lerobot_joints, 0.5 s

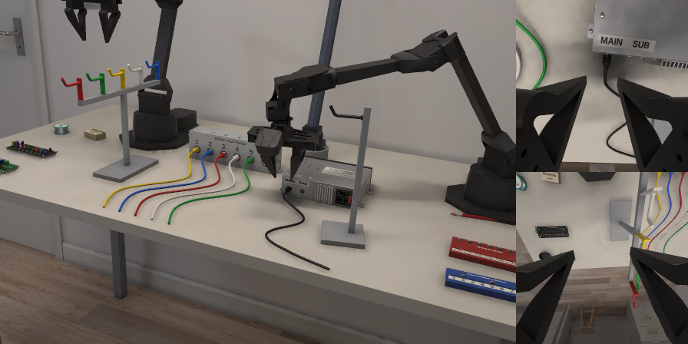R joints 0 -20 91 1 108 0, 300 -470 1122, 1 1 -100, 0 100 1, 66. L joints 60 37 66 7 82 61, 290 24 865, -15 2 -99, -4 100 2, 36. Camera 1262 355 1268, -86 -35 -36, -39 92 5
{"right_j1.pos": -0.5, "right_j2.pos": -19.8, "right_j3.pos": 91.2, "right_j4.pos": 0.6, "right_j5.pos": 108.2, "right_j6.pos": -0.1, "right_grip.pos": 100, "left_j1.pos": 60.0, "left_j2.pos": 36.5, "left_j3.pos": 66.5, "left_j4.pos": 6.9, "left_j5.pos": 82.1, "left_j6.pos": 61.1, "left_grip.pos": 55}

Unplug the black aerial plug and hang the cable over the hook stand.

{"right_j1.pos": -0.5, "right_j2.pos": -19.8, "right_j3.pos": 91.2, "right_j4.pos": 0.6, "right_j5.pos": 108.2, "right_j6.pos": -0.1, "right_grip.pos": 100, "left_j1.pos": 61.1, "left_j2.pos": 36.5, "left_j3.pos": 73.2, "left_j4.pos": 7.4, "left_j5.pos": 75.7, "left_j6.pos": 59.9, "left_grip.pos": 51}
